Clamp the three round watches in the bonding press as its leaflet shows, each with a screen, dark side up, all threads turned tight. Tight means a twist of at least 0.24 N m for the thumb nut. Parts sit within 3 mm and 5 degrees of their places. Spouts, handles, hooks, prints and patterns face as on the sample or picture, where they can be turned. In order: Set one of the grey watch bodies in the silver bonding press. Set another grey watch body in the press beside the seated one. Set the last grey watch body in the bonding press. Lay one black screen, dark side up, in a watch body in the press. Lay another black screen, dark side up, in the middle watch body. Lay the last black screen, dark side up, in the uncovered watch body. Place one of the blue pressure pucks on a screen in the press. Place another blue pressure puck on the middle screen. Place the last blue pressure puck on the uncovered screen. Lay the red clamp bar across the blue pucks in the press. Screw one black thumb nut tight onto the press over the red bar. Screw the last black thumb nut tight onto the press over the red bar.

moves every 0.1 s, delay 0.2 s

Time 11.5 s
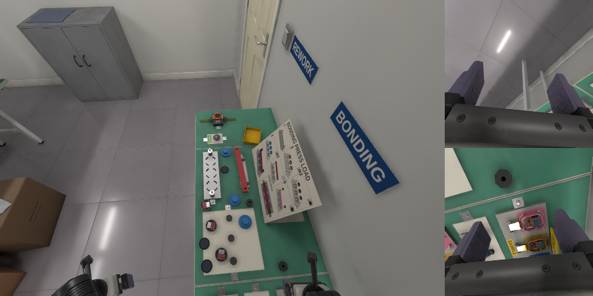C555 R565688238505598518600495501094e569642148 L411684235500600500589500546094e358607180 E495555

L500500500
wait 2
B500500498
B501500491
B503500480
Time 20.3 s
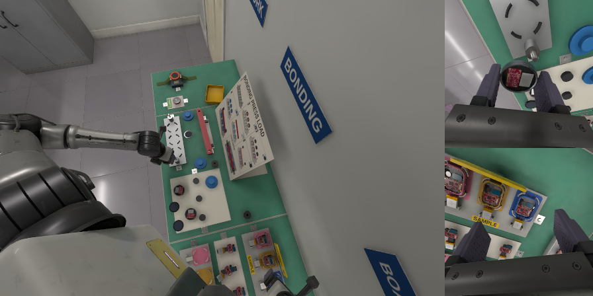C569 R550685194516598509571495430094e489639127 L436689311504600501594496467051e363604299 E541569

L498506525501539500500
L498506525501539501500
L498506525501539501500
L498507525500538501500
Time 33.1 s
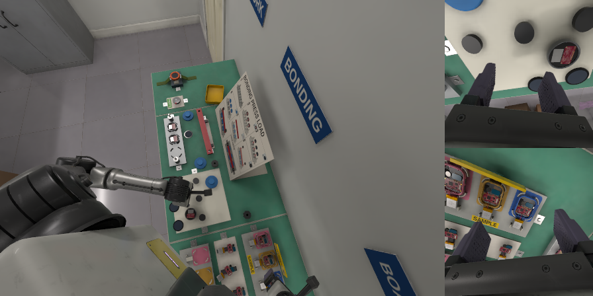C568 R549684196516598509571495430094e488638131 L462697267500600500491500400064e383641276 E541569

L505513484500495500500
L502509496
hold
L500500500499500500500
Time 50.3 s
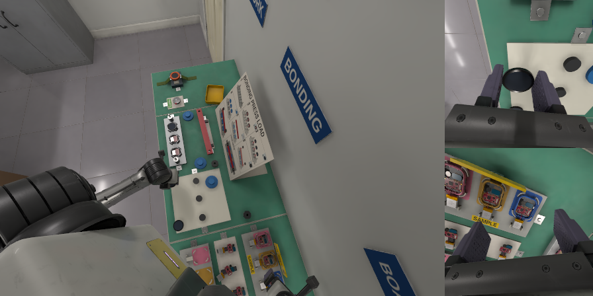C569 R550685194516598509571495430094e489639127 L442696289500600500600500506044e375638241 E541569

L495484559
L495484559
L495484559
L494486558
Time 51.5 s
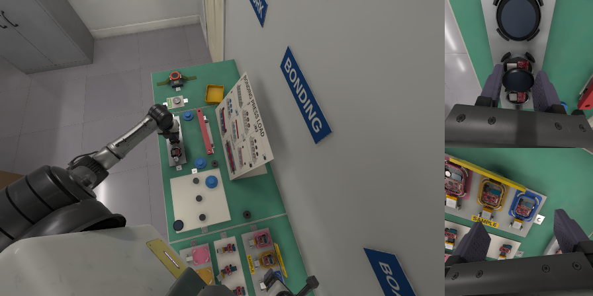C569 R550685193516598509571495430094e489639128 L436701344500600499600500506044e387641281 E541569

hold
L500500500
hold
L500502500
L500503500
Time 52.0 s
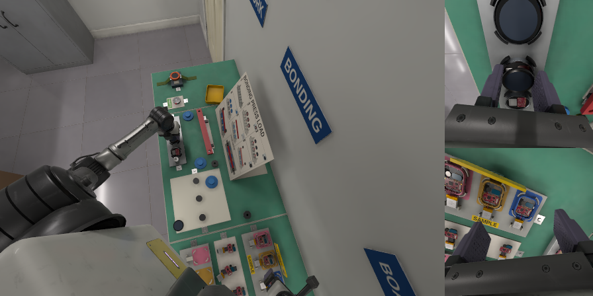C569 R550685194516598509571495430094e489639127 L436703344500600500600500506044e388642280 E541569

L500504500
L500504500
L500505500
L500504500499500500511
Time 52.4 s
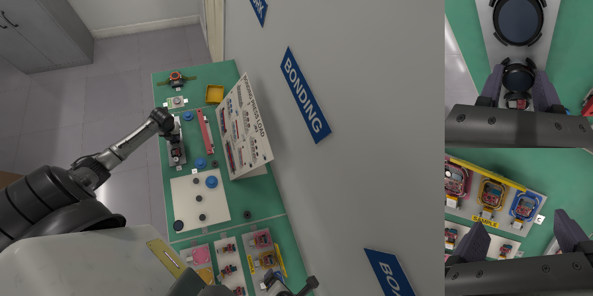C569 R550685194516598509571495430094e489639127 L436705344500600500600500506044e388643280 E541569

hold
L500501500
hold
hold
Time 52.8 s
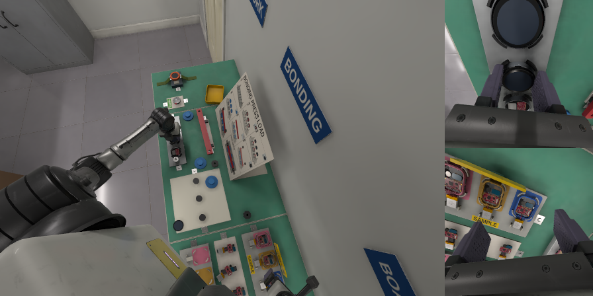C569 R550685194516598509571495430094e489639127 L436706344500600499600500506048e389643280 E541569

hold
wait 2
L500489500
L500478497500500500503
L502468485
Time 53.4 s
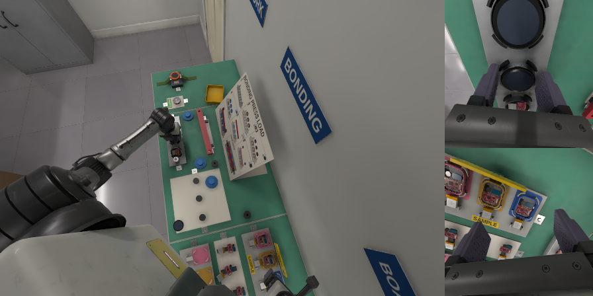C569 R550685194516598509571495430094e489639127 L436706344500600499600500506055e389643280 E541569

L504467469
L507481451500500500500
L508498440
L509507433500500500500e487501458
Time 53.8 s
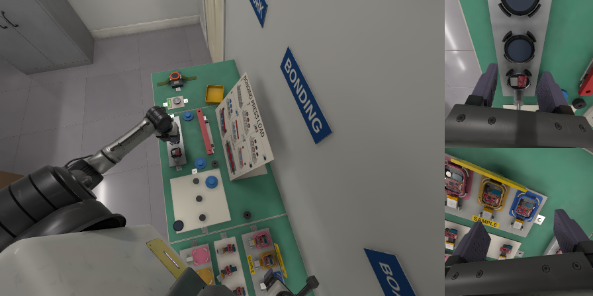C569 R550685194516598509571495430094e489639127 L438693336500600499600500506058e384641277 E541569

L509508433
L509507434
L510507434
L509507434
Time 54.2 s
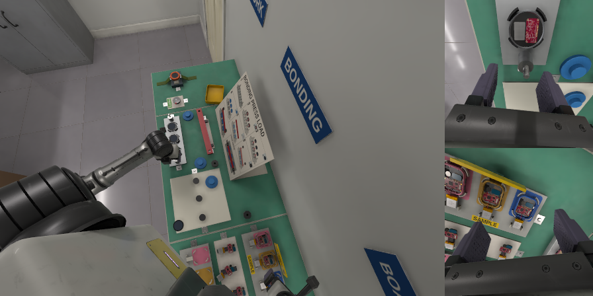C569 R550685194516598509571495430094e489639128 L441695309500600500600500506058e378640260 E541569

L509507435
L509507434
L509508434
L509508434
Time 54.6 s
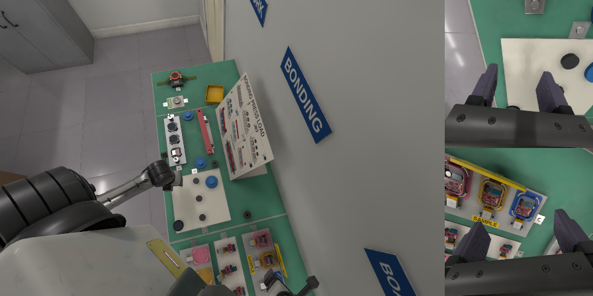C569 R550685194516598509571495430094e489639128 L445698281500600500600500506058e377639241 E541569

L509507435
L508506438e503484460
L507507444e503485466
L505510462
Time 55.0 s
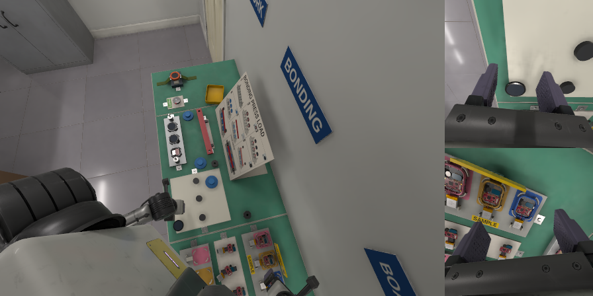C569 R550685194516598509571495430094e489639128 L449701254500600500600500506058e378634221 E541569

L503512481
L501509494
hold
hold
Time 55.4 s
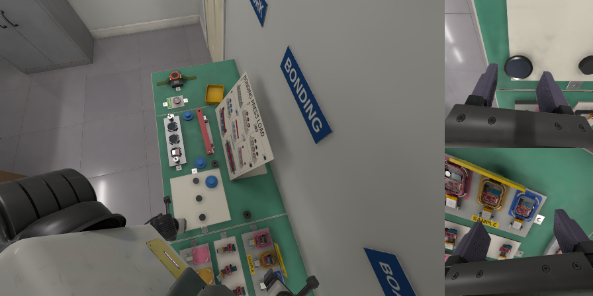C569 R550685194516598509571495430094e489639128 L451705240500600500600500506058e380631211 E541569

hold
L500506501
L500512501
L500513500501500500500
L500511500
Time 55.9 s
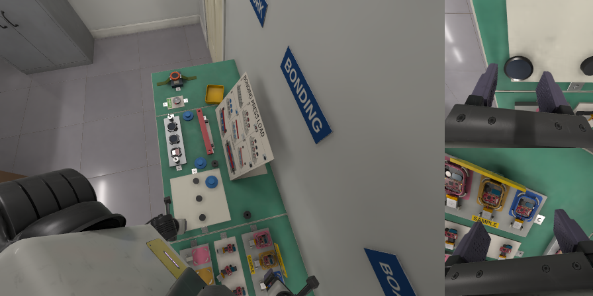C569 R550685194516598509571495430094e489639127 L451706240500600500600500506058e381631211 E541569

hold
hold
L500500500
L500500500500500500484
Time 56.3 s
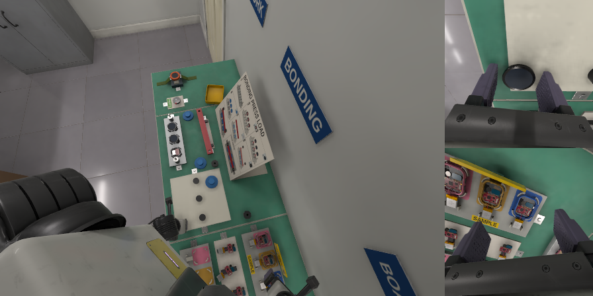C569 R550685194516598509571495430094e489639128 L451711240500600500600500506058e382632211 E541569

L500500500
hold
hold
hold
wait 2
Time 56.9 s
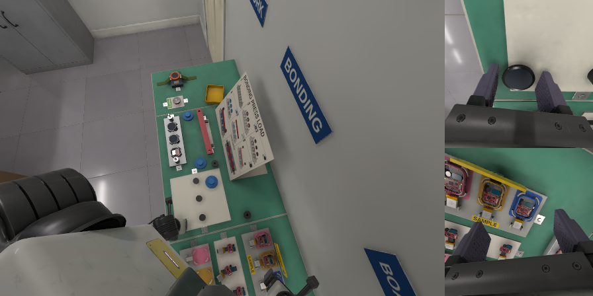C569 R550685194516598509571495430094e489639127 L451711240500600500600500506051e382632211 E541569

hold
L500500500500500500497
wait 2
L500491501
L499481505
L497476520
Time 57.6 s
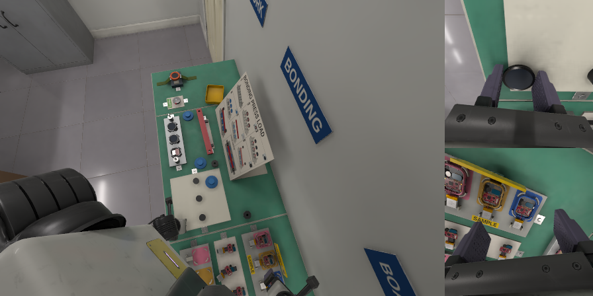C569 R550685194516598509571495430094e489639127 L451711240500600500600500506044e382632211 E541569

L495477537e491506524
L494480552
L493482558
L493484559
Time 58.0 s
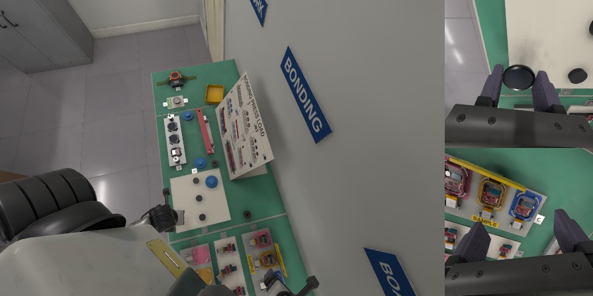C569 R550685194516598509571495430094e489639128 L449700254500600500600500506044e378633219 E541569

L494484559
L494484560
L493484560
L492484560
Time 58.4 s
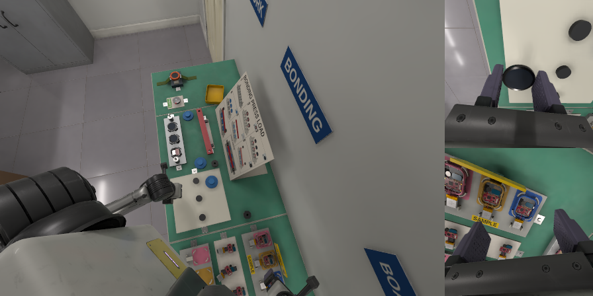C569 R550685194516598509571495430094e489639127 L446693278500600500600500506044e377638236 E541569

L493484560e501503546
L493484560e502502547
L493487559e504501544
L493500556
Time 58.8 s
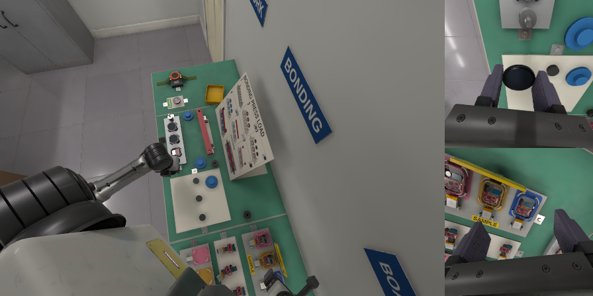C569 R550685194516598509571495430094e489639127 L443686304500600500600500505044e378640255 E541569

L494515551
L496532534
L498542516
L500538502
